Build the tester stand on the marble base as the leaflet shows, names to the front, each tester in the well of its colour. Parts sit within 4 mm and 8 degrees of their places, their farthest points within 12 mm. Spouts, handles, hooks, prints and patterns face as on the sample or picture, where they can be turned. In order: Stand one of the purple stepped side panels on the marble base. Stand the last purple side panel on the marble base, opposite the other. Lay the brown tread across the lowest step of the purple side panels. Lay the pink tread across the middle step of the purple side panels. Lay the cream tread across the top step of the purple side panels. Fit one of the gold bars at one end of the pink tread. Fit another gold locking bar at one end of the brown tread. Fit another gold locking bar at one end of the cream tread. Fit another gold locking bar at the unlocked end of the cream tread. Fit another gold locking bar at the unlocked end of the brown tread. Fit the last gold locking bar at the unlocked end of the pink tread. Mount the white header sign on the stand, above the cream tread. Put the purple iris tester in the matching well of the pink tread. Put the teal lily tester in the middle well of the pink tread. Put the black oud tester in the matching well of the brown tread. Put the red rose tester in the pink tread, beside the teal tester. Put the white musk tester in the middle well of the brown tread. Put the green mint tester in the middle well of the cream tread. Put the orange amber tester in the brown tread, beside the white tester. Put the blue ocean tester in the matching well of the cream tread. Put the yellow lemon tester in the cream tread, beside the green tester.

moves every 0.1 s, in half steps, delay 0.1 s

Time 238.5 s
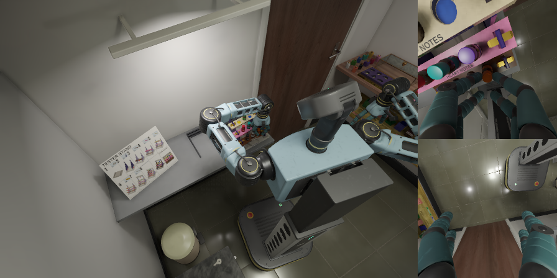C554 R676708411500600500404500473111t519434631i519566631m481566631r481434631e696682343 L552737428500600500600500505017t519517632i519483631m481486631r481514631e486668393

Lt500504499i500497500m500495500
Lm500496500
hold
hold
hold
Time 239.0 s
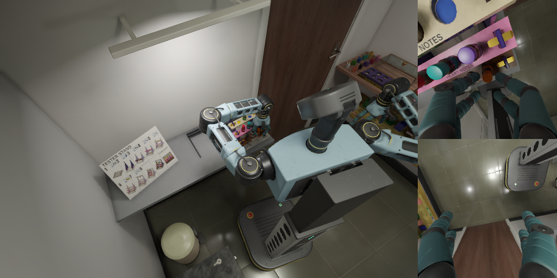C554 R676708411500600500404500473111t519434631i519566631m481566631r481434631e696682343 L552738428500600500600500505025t519521631i519480631m481480631r481519631e486668393

L497476496
L490458493
L466452478
L437464460
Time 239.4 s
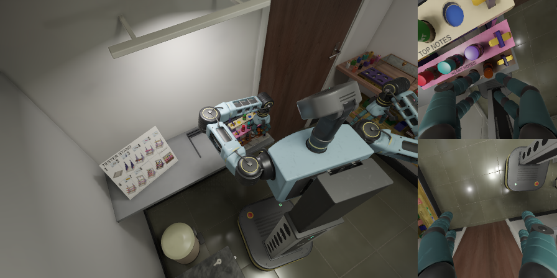C554 R676709411499600500404499473111t519434631i519566631m481566631r481434631e696682343 L550732427500600500600500505025t519521631i519480631m481480631r481520631e483665391

L402474449
L376484444500502500500e406486412
L360492452
L356504461499502502500
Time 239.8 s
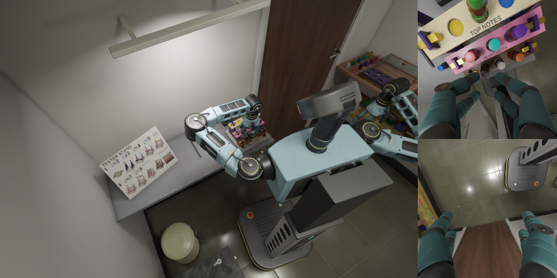C554 R676708411499600500404499473111t519434631i519566631m481566631r481434631e696682343 L530728419501600501600499505025t519521631i519480631m481480631r481520631e466663376

L364530476
L375556489
L405564496
L436558498
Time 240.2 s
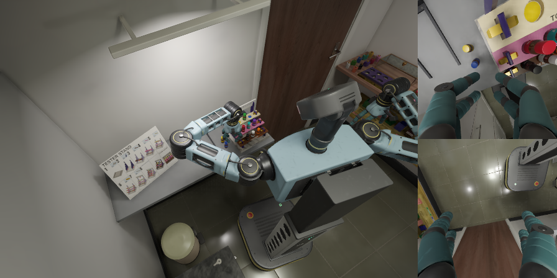C554 R676708411499600500404500473111t519434631i519566631m481566631r481434631e696682343 L508736416501600500600499504025t519521631i519480631m481480631r481520631e456668360

L467536499
hold
L496504498
hold
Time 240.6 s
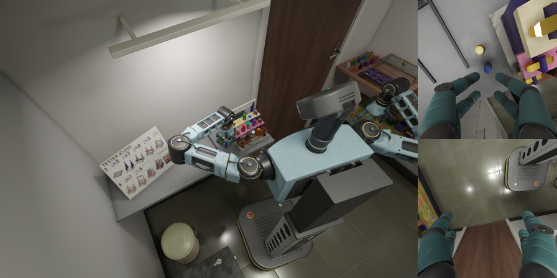C554 R676708411500600500404500473111t519434631i519566631m481566631r481434631e696682343 L503741416500600500600500504025t519521631i519480631m481480631r481520631e456669359

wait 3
L501498498
L503498499
hold
hold
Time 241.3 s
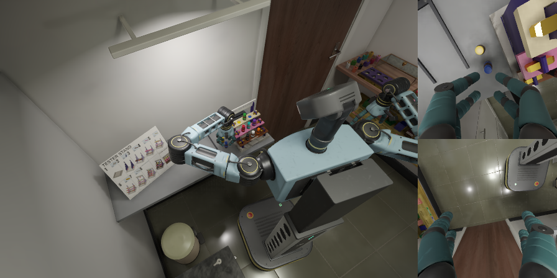C554 R676708411500600500404500473111t519434631i519566631m481566631r481434631e696682343 L504741416500600500600500504025t519521631i519480631m481480631r481520631e456669359

hold
L499518497500502500500
L499536497
L499548497
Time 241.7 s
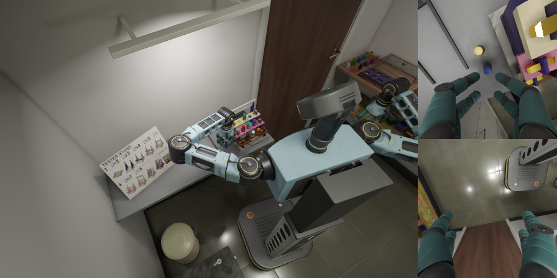C554 R676708411500600500404500473111t519434631i519566631m481566631r481434631e696682343 L504744416500600500600500503025t519521631i519480631m481480631r481520631e456670360

L499544497
L499530497
hold
hold
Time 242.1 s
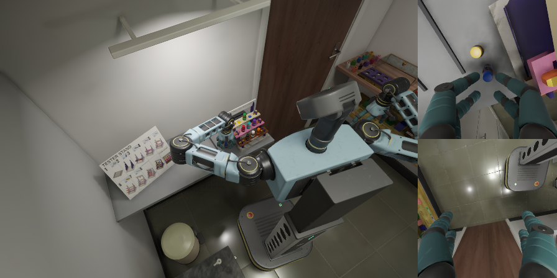C554 R676708411500600500404500473111t519434631i519566631m481566631r481434631e696682343 L504750416500600500600500503025t519521631i519480631m481480631r481520631e456673360

Lt500496500i500505500m500504500r500496500
hold
Lt500496500i500505500m500504500r500496500
Li500501500m500501500r500499500
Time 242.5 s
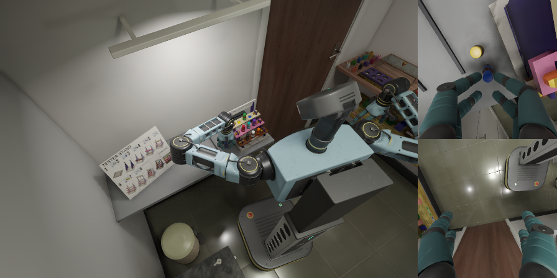C554 R676708411500600500404500473111t519434631i519566631m481566631r481434631e696682343 L504750416500600500600500503016t519517631i519484631m481483631r481516631e456673360

Lt500493498i500512496m500512496r500488496
Lt500498500i500502500m500502500r500498500
Lt500491496i500516493m500514494r500486494
Lt500481491i500529484m500524486r500476486
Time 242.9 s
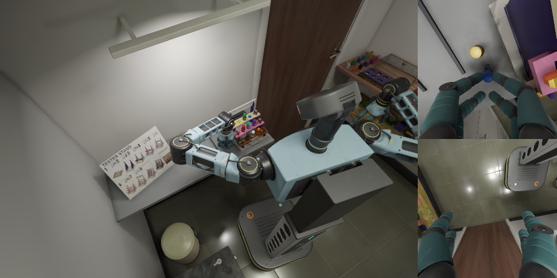C554 R676708411500600500404500473111t519434631i519566631m481566631r481434631e696682343 L504750416500600500600500503012t519515630i519487631m481490629r481509629e456673360

Lt500479489i500532480m500526483r500474483
Lt500482492i500528484m500519489r500481489
Li500527485m500518490r500483490
Lt500484493i500526486m500517491r500484491
Li500525487m500516492
Lt500485494i500524487m500515492r500485492
L501496498t500486495i500523489m500514493r500486493e501494503
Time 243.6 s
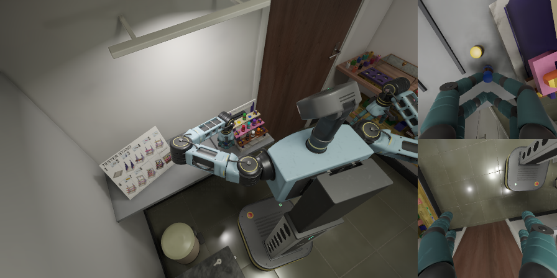C554 R676708411500600500404500473111t519434631i519566631m481566631r481434631e696682343 L504750416500600500600500503010t519513630i519487630m481495627r481505627e456673360

L501476498t500487495i500522489m500513493r500487493e498484499
L501452498i500521490m500512494r500488494
L508422497t500489495i500519491m500510495r500490495
L519402494500498500500t500490496i500517492m500508496r500492496
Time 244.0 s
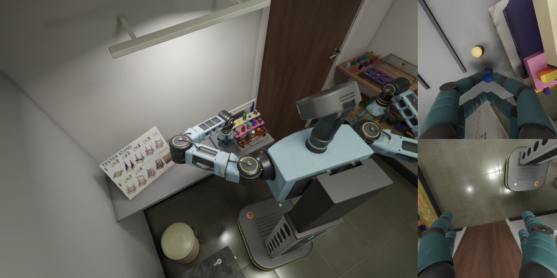C554 R676708411500600500404500473111t519434631i519566631m481566631r481434631e696682343 L504744416500600500600500503010t519514630i519487630m481494628r481506627e456669359

L543392491500494500500t500491497i500516493m500507497r500493497
L567392492500488500500m500506497
L591402503500478500500i500515494r500493497e532454555
L603416518500468500500t500491497i500514494m500505497r500494497e549452575
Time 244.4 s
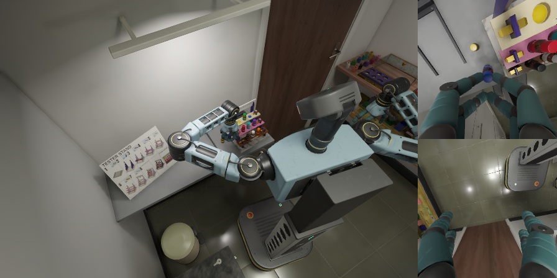C554 R676708410500600500404500474111t519434631i519566631m481566631r481434631e696682343 L512725415500600501600500508011t519514630i519487630m481494628r481506628e458662364

L608432539502456501500t500492497i500513495m500505498r500495498e566454589
L606444560502446501500m500504498r500496498
L598458580503440499500t500493497i500512495
L588470595504438500500m500504498
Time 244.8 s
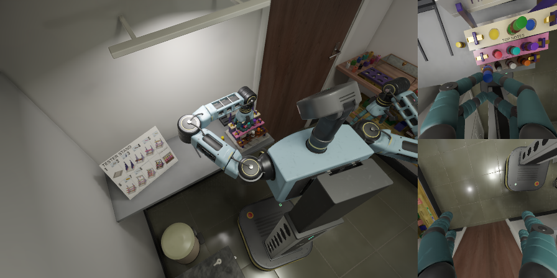C554 R676708411500600500404500473111t519434631i519566631m481566631r481434631e696682343 L529714422498600501595501531011t519514630i519487631m481494628r481506628e468656376

L570490604504442500500t500493498
L552506604504450500500i500513495r500495498
L528522585504464500500t500491497i500515494m500506497r500494497
L510528559504480500500i500514494m500505498
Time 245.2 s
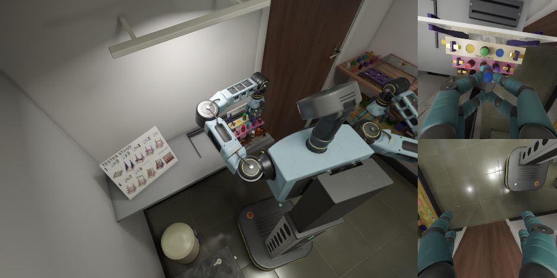C554 R676709411500600500404500473111t519434631i519566631m481566631r481434631e696682343 L543711440497600501578501563011t519514630i519487631m481494628r481506628e485654390

L499520533t500493497i500512495m500504498r500496498
L495510513m500503499r500497499
Lt500494498i500511496
Lt500493498
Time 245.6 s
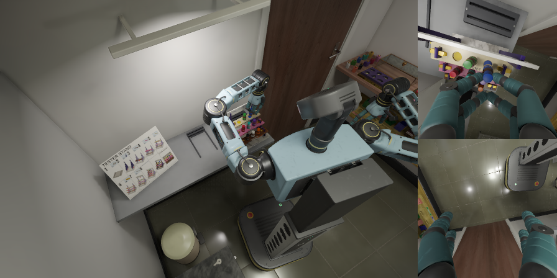C554 R676708411500600500404500473111t519434631i519566631m481566631r481434631e696682343 L545715448497600502572501570011t519514630i519487631m481493628r481506628e491657394

Lt500492497i500512495m500504498r500496498
hold
Lt500493498m500503499r500497499
hold
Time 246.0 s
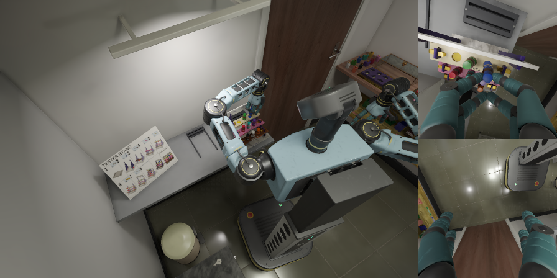C554 R676709411500600500404500473111t519434631i519566631m481566631r481434631e696682343 L545715448497600503572500569011t519514630i519487631m481493628r481506628e491657394

L497498496
Lt500494498i500510496m500502499r500498499
Lt500495498i500509496m500501499r500499499
Lt500496498i500507497m500499500r500501500
Lt500496499
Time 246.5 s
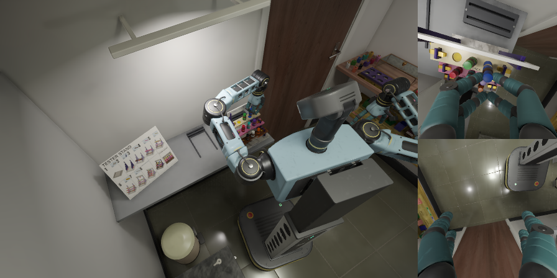C554 R676708411500600500404500473111t519434631i519566631m481566631r481434631e696682343 L544715448497600503572500569012t519515631i519487631m481493628r481507628e491657394

Lt500494498i500509496m500501499r500499499
L496506500498500499500t500491497i500514494m500507497r500493497
L494516503496502495500t500490496i500515494
L493524505494502495500m500507497r500493497
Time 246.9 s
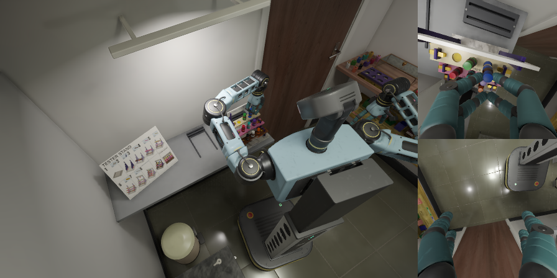C554 R676708411500600500404500473111t519434631i519566631m481566631r481434631e696682343 L544716448497600502572501569011t519514631i519487631m481493628r481506628e491657394

L495526502t500491497m500506498r500494498
L496520498t500496499i500507498m500503499r500497499
Lt500501500i500500499m500500499r500500499
Lt500502500i500498500m500498500r500502500
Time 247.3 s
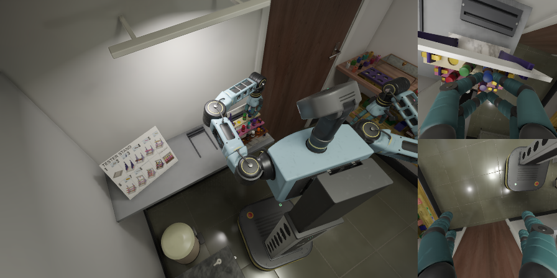C554 R676709411500600500404500473111t519434631i519566631m481566631r481434631e696682343 L544720449500600499573501569013t519515631i519486631m481493628r481507628e491660394

Lt500504500i500496500m500496500r500504500
Lt500504500i500496500m500496500r500504500
Lt500502500m500495501r500505501
Lt500501500i500497500m500493502r500507502
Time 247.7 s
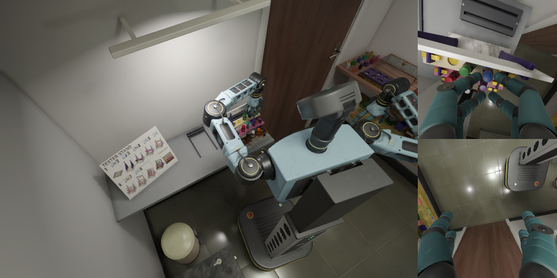C554 R676709411500600500404500473111t519434631i519566631m481566631r481434631e696682343 L544720449500600500573501569021t519519631i519482631m481489628r481511628e490660394

Lm500493502r500507502
Lt500501500m500494502r500507502
Lm500496501
Lm500497501
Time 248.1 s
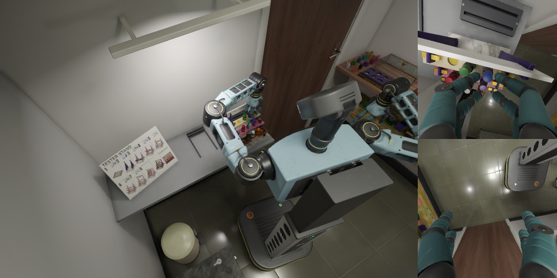C554 R676709411500600500404500473111t519434631i519566631m481566631r481434631e696682343 L544720449500600500573501569023t519520631i519480631m481482630r481519630e490660394

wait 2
L497476496
L494456490
L480454465498498499500
L461472437498494499500
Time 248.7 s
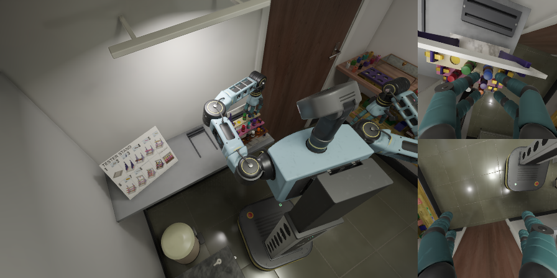C554 R676709411500600500404500473111t519434631i519566631m481566631r481434631e696682343 L543716448500600500573501569024t519520631i519480631m481480631r481519631e489657393

L433500408497486496500e410488439
L410522396496476495500e393502419
L390536400491462491500e390518404
L377542416490448488500e399528395
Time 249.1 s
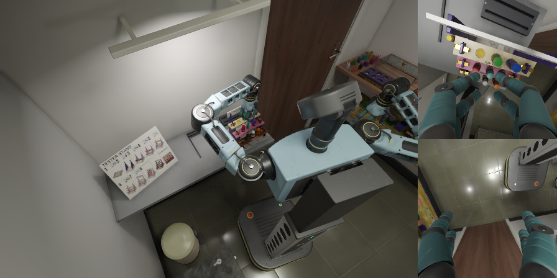C554 R676708411499600500404499473111t519434631i519566631m481566631r481434631e696682343 L531716433502600499565500576024t519520631i519480631m481480631r481519631e471657380

L367548444489432483500
L364556472490420481500
L384570502491424482500
L415582524495436484500
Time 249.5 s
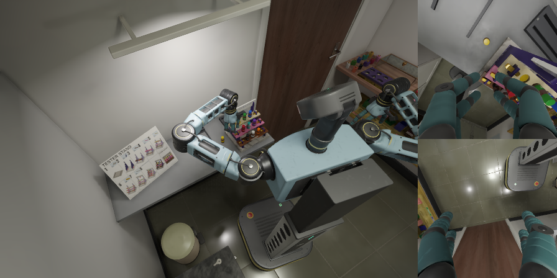C554 R676708410499600500404499473111t519434631i519566631m481566631r481434631e696682343 L508725424514599497528499596024t519520631i519480631m481480631r481519631e457664361

L456580533498460490500
L484568530500478496500
L499540520
L503518508
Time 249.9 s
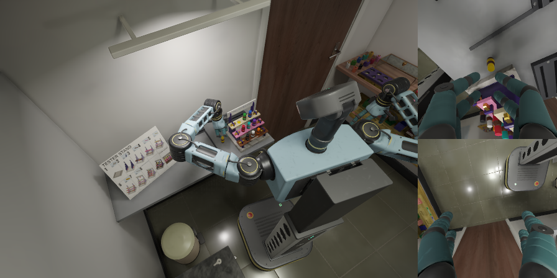C554 R676708411500600500404500473111t519434631i519566631m481566631r481434631e696682343 L500738430521598499504501600024t519520631i519480631m481480631r481519631e457670362

hold
hold
hold
hold
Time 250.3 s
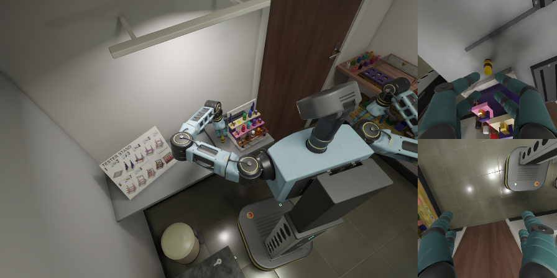C554 R676708411500600500404500473111t519434631i519566631m481566631r481434631e696682343 L500740430521598499503500600024t519520631i519480631m481480631r481519631e457670363

hold
L501498498
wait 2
L513514498
L522532498
L519546499
L508548497
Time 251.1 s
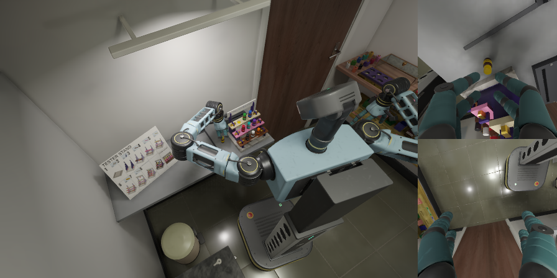C554 R676708411500600500404500473111t519434631i519566631m481566631r481434631e696682343 L503743430521598499504500600024t519520631i519480631m481480631r481519631e458671365

L502532496
Lr500501500
L499502497
Lt500496500i500505500m500505500r500496500
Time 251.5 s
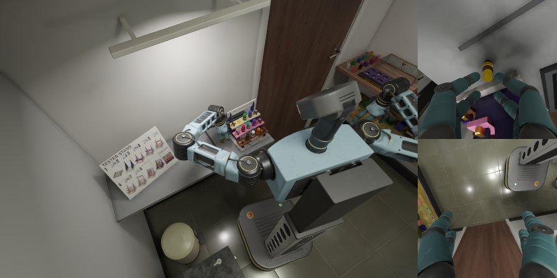C554 R676708411500600500404500473111t519434631i519566631m481566631r481434631e696682343 L503749430521598499504500600024t519520631i519480631m481480631r481520631e459673365

hold
Lt500496500i500505500
Lt500499500i500501500m500501500r500499500
Lt500492497i500513495m500512495r500488495
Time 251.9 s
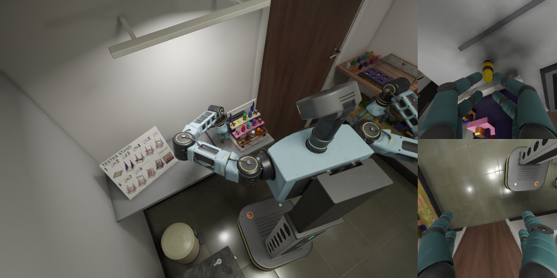C554 R676708411500600500404500473111t519434631i519566631m481566631r481434631e696682343 L503749430521598499504500600015t519516631i519485631m481485631r481516631e459673365

Lt500483493i500526487m500526487r500474488
Lt500476488i500535478m500534479r500467480
Lt500479489i500531481m500523485r500477486
Lt500481491i500529484m500520488r500481489
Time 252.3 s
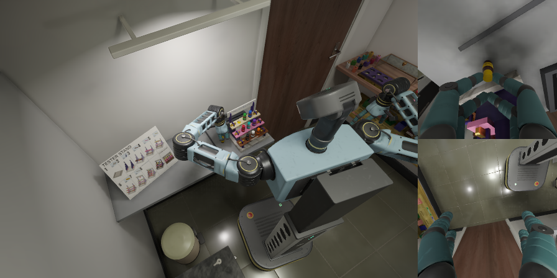C554 R676708411500600500404500473111t519434631i519566631m481566631r481434631e696682343 L503749430521598499504500600010t519513630i519488630m481495627r481505627e459673365

Lt500484493i500526486m500516491r500484491
Lt500485494i500524488m500514493r500485493
Lt500486494i500522489m500513493r500487493
L500496500t500488495i500520490m500511494r500489494
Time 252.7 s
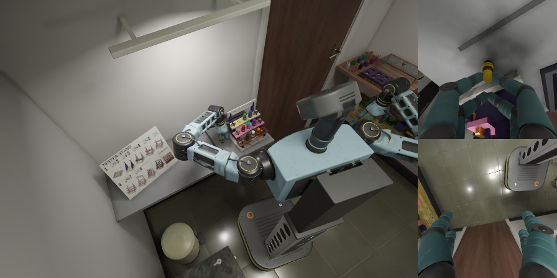C554 R676708411500600500404500473111t519434631i519566631m481566631r481434631e696682343 L503749430521598499504500600010t519513630i519487630m481495627r481506627e459673365

L501480498t500489496i500518492m500510496r500491496
L499460497t500490496i500517492m500509496r500492496e496480495
L493444487i500516493m500508496e492476485
L490434477500504500500t500491497i500515494m500507497r500493497e487474473
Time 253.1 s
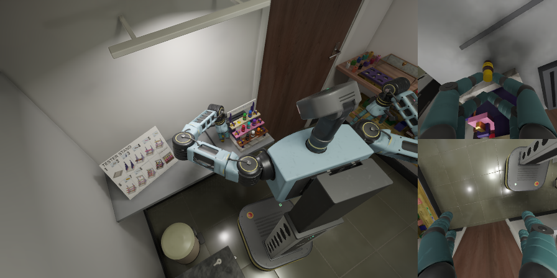C554 R676708411500600500404500473111t519434631i519566631m481566631r481434631e696682343 L503744430521598499503500600010t519514630i519487630m481495628r481506628e458670364

L494414463500516500500i500514494m500506497r500494497e485470465
L502394461500528500500t500492498i500513495m500505498r500495498e490464472
L527386474497544501500i500512495m500504498r500496498
L554390492497560501500t500493498i500511496m500503499r500497499
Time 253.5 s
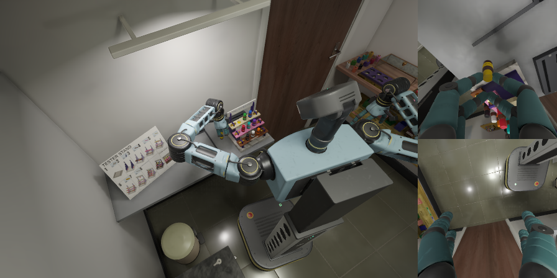C554 R676708410500600500404500473111t519434631i519566631m481566631r481434631e696682343 L503728424521598498514499599011t519514631i519487631m481494628r481506628e456664359

L580404519496572500500t500495498i500509497m500501500r500499500
L597422539496578500500t500496499i500507498m500499501r500501501
L597450555497574501500t500497499i500505498m500497501r500503501
L587480561498564499500t500498499i500504499m500497501r500504501
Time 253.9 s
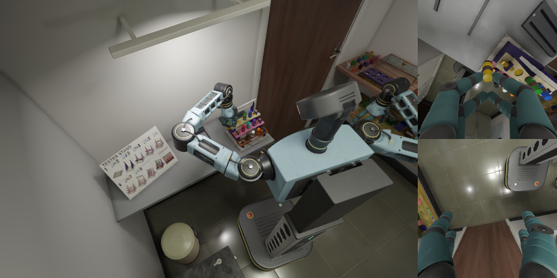C554 R676708411500600500404500474111t519434631i519566631m481566631r481434631e696682343 L514713427517598489550501587012t519514631i519486631m481493629r481507629e462660370

L562508555498544499500t500499499i500503499m500496501r500504501
L534522543501524498500
L512522524t500497499i500505498m500500499r500500499
L500512509503502499500t500494498i500510496m500506498r500495498
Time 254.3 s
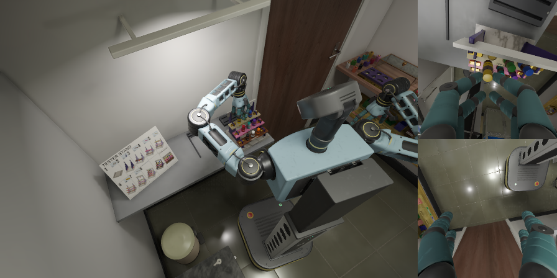C554 R676709411500600500404500473111t519434631i519566631m481566631r481434631e696682343 L527713438513598482575503566013t519515631i519486631m481489630r481511630e476660385

Lt500490497i500515494m500511496r500489496
Lt500488495i500518492m500513494r500487494
Lt500490496i500516493m500508496r500491496
L498502499t500493497i500512495m500503498r500497498
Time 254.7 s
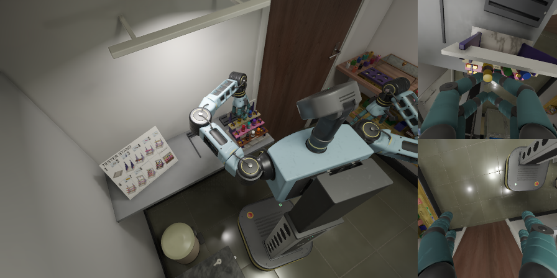C554 R676708411500600500404500473111t519434631i519566631m481566631r481434631e696682342 L527714439513598483575502566011t519514630i519487631m481495628r481507628e476660385

L497512501502498501500t500495498i500510496m500501499r500499499
L496524503504498500500i500509497m500501500r500499500
L497530501i500510496m500502499
L498526499i500508497r500497499
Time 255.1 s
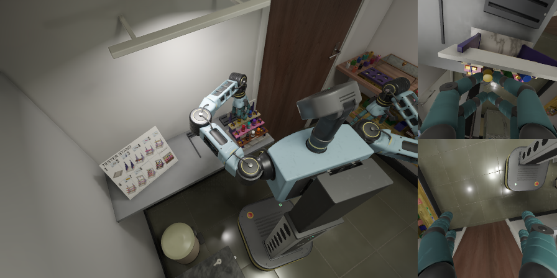C554 R676709411500600500404500473111t519434631i519566631m481566631r481434631e696682343 L527717439513598484575501567012t519514630i519487631m481494628r481508628e476662385

L499516497t500498499i500503499m500501499r500499499
Lt500501500i500499500m500499500r500501500
Lt500503500i500497500m500497500r500503500
Lt500505500i500496500m500495500r500505500
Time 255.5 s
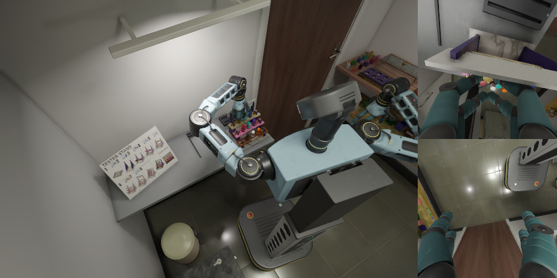C554 R676708411500600500404500473111t519434631i519566631m481566631r481434631e696682343 L527719440513598485574501567014t519516631i519485631m481493628r481508628e476663385

Lm500496500
Lt500501500i500497500m500493501r500505501
Lt500500501m500493502r500506502
Li500498500m500493502r500506502
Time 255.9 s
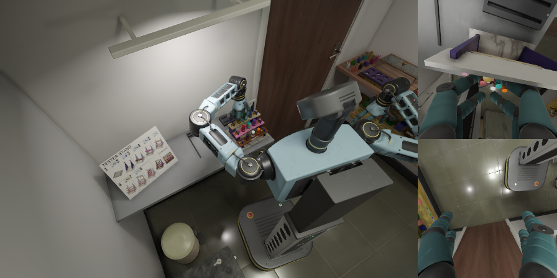C554 R676708411500600500404500473111t519434631i519566631m481566631r481434631e696682343 L527719440513598485574501567021t519519631i519482631m481487629r481513629e476663385

Lt500501500m500495502r500505502
hold
Lm500498501r500502501
hold
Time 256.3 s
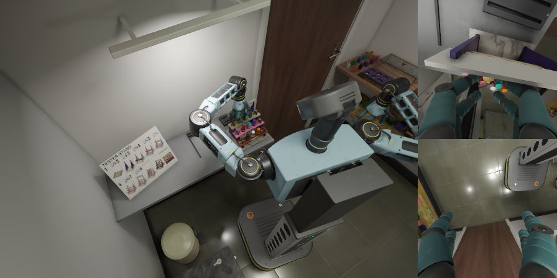C554 R676708411500600500404500473111t519434631i519566631m481566631r481434631e696682343 L527719440513598485574501567024t519520631i519480631m481481631r481519631e476663385

Lr500501500
Lm500499500r500501500
hold
L497500496
hold
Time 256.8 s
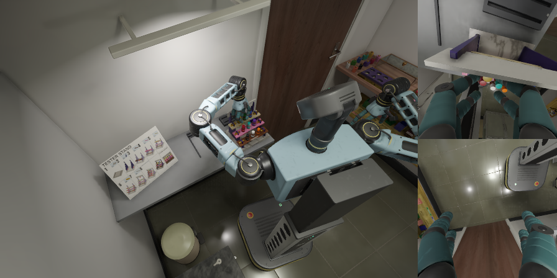C554 R676708411500600500404500473111t519434631i519566631m481566631r481434631e696682343 L527719439513598485574501567024t519520631i519480631m481480631r481520631e476663385

hold
hold
L499480497500498500500
L500462496502494501500t500506500i500494500m500494500r500506500e500476496
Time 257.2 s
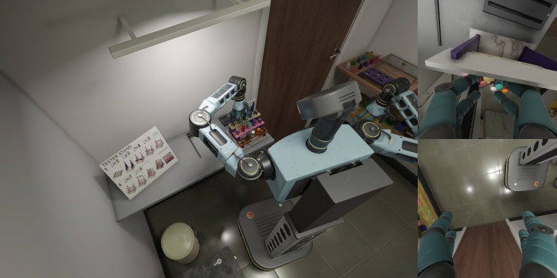C554 R676709411500600500404500473111t519434631i519566631m481566631r481434631e696682343 L527719439513598485574501567024t519520631i519480631m481480631r481520631e476662385

L507454490507478499500t500518500i500482500m500482500r500518500
L517460480515460497500
L533474467522440496500t500511500
L549486453527426496500
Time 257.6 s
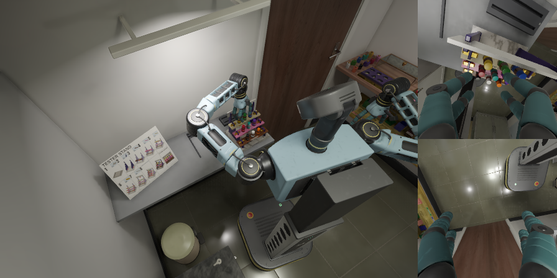C554 R676709411499600500404499473111t519434631i519566631m481566631r481434631e696682343 L530712437516599496558494581056t519537631i519464631m481464631r481536631e472658381

L572500436530418500500
L589510425530416502500
L595516421529416506500
L593516426528416508500
